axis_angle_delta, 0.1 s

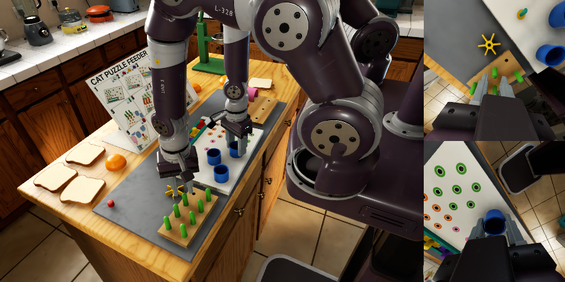R 342 -52 56, -1 0 -100, -92 39 1, 45. L 383 197 93, 1 0 -100, -77 -64 -1, 28. Base. Camera 56 564 640, 41 -66 -63, -87 -48 -6

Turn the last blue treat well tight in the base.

right position: 0.0 0.0 0.0; rotation: -0.02 0.00 -1.00 25.0; gripper: 6.0
left position: 0.0 0.0 0.0
base: 0.0 0.0 0.0
